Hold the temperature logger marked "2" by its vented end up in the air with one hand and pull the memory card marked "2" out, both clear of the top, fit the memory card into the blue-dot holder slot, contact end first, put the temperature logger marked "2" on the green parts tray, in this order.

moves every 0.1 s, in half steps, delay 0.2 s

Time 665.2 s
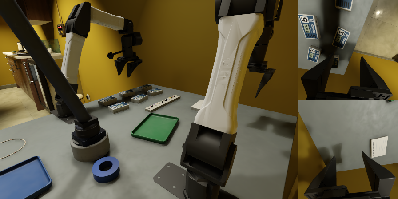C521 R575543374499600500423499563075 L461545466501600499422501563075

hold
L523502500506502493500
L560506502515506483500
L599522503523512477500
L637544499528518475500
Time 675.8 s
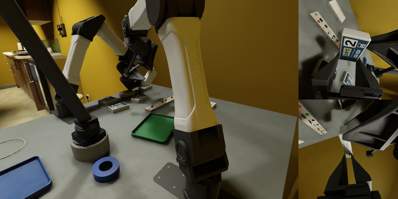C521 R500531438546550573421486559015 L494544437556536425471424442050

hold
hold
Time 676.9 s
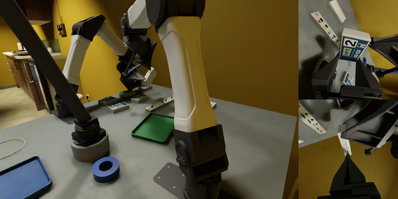C521 R498527437544549575420483558000 L494545437556537426473423442050

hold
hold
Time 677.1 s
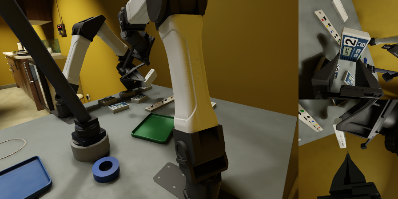C521 R496522436542547578419480556000 L494547438555538426476422442050

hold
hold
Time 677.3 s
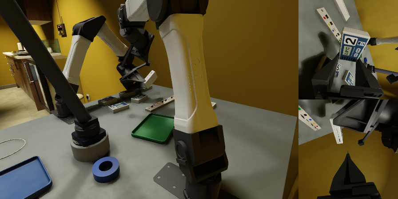C521 R496521437542546578420479556000 L494548438555539426477422442050

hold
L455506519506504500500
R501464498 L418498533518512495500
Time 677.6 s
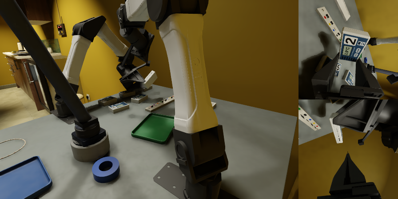C521 R496521437542546578420479556000 L494548438555539426477422442050

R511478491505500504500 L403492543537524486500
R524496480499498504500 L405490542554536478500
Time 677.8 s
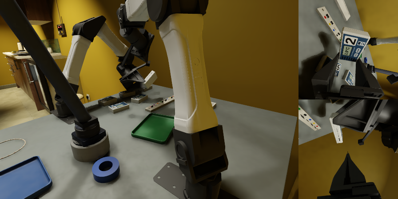C521 R496521437542546578420479556000 L493548439555540426477423441050

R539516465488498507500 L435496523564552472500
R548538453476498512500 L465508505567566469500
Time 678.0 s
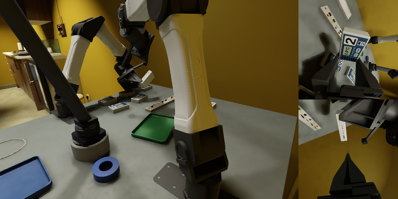C521 R496521437542546578420479556000 L486548443555543428476426437050

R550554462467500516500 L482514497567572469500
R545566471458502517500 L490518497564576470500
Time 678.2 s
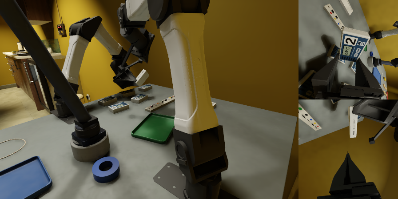C521 R498522435542547578420480556000 L482547446551550430466437430050

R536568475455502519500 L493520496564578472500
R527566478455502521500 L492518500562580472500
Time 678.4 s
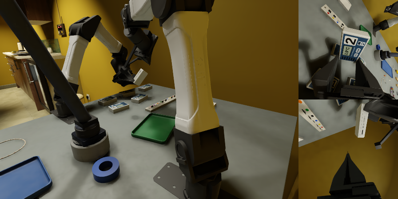C521 R502524433541552575420481557000 L481547446546557432452451427050

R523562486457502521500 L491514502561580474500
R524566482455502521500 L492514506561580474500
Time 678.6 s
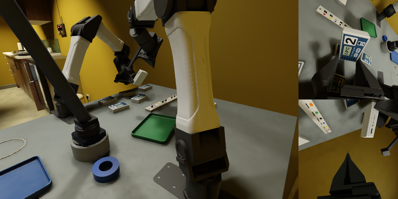C521 R505527432540560570422483560000 L482548446539563433439464430050

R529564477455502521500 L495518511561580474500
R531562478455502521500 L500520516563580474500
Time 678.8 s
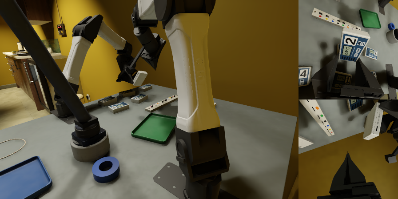C521 R507530432538566565423484561000 L482549447533570437426478436050

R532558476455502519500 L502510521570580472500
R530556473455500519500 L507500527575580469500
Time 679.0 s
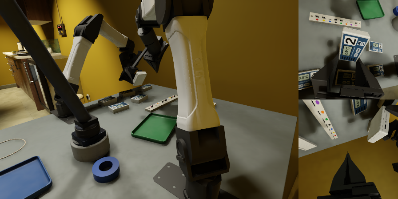C521 R509534431536572559424487563000 L482549447528576442416490447050

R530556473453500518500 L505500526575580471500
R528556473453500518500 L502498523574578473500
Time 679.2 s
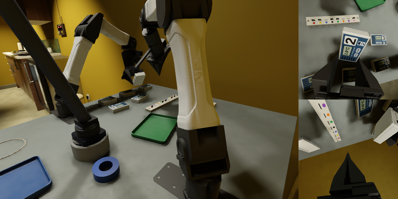C521 R512536431534578553425489565000 L482550448524582448408501460050

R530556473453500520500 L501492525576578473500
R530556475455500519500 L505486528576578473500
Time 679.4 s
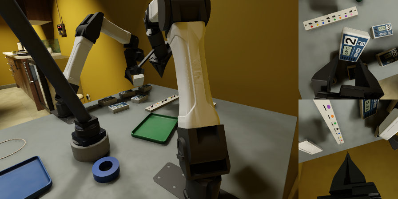C521 R514539430531583547425491566000 L482551448520587455403510476050

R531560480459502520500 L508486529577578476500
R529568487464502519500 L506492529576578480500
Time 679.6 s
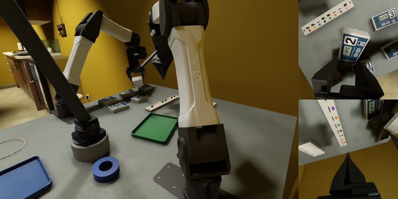C521 R516542430528587540426493567000 L483551449519592465402518493050

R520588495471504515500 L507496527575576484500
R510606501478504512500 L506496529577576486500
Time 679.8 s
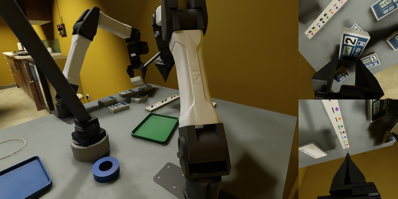C521 R518545429526591533427496568000 L484550451520595476404524512050

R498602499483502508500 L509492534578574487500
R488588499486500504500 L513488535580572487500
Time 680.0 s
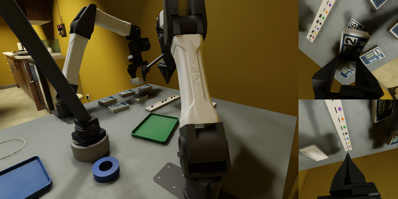C521 R520549429523593528428497570000 L484550451520597486408524530050

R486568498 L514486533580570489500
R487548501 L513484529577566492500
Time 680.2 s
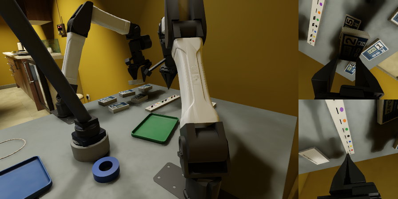C521 R521555429522595524429499570000 L484551452522598497414521547050

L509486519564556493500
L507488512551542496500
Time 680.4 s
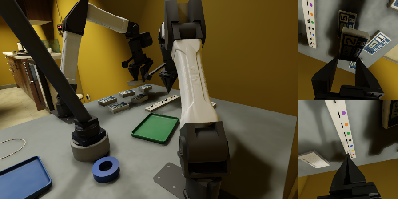C521 R520558429522595522428500570000 L484551452524597508423514562050

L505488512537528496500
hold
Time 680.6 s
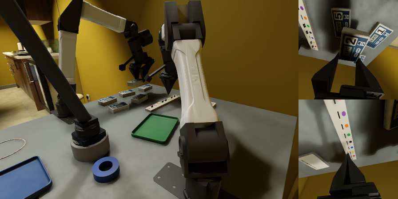C521 R520559429522595522428500570000 L485550452527595517432506573050

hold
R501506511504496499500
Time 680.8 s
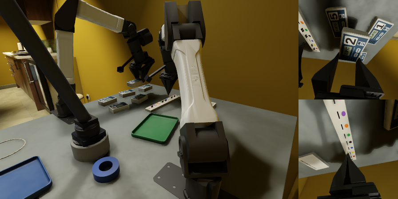C521 R520559429522595522428500570000 L485550452528593522437501577050

R509498519512492495500 L502488507509504496500
R511522520508490494500
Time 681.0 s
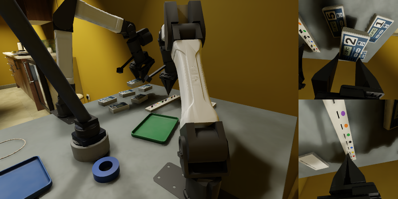C521 R520559429522595522428500570000 L485550453529593524438499578050

R513548514502490494500
R512548508497492495500
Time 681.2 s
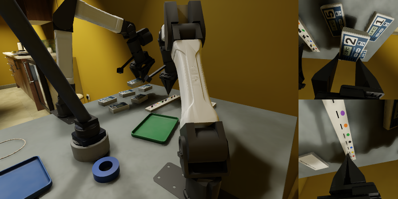C521 R520560430522595523428500569000 L485550454529592524438499579050

R511544505
hold
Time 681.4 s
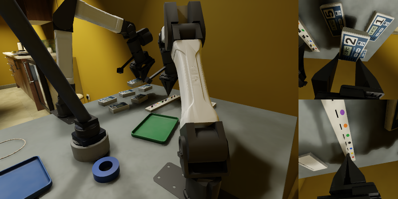C521 R520562430522595524427500568000 L485550454529592524438499579050

R508536500495498496500
hold
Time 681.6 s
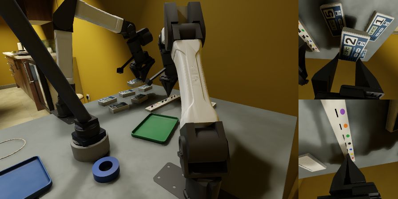C521 R521562431522594525426500567000 L485550454529592524438499579050

hold
hold
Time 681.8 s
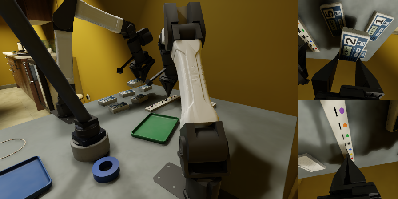C521 R521563431522594525426500567000 L485550454529592524438499579050

hold
R507526498
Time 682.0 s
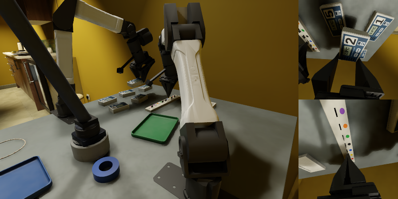C521 R521563431522594525426500567000 L485550454529592524438499579050

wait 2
R504530495492500498500
R502534494492500500500
R500536494
R502538492490500499500
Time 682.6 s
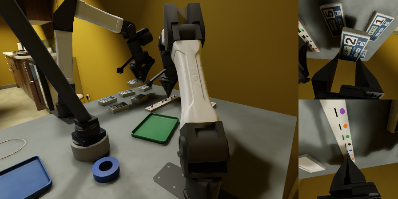C521 R521564431522594524426500567000 L485550454529592524438499579050

R501538490490500499500
R504538487490500499500
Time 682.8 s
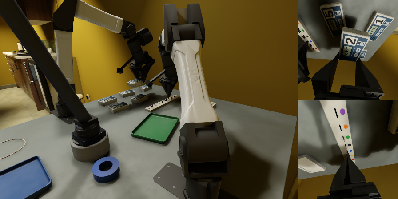C521 R521565431522595524426501567000 L485550454529592524438499579050

R509528490492502498500
R518516495495502496500
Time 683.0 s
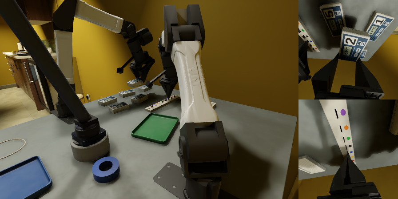C521 R521565430522595523426501567000 L485550454529592524438499579050

R522514496495504495500
R528512495
R531512494496504493500
R533512493496504491500
R535512493
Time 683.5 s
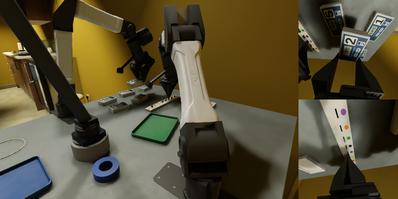C521 R521565430522595523426501567000 L485550454529592524438499579050

R534516491494504490500
R517536482487502494500
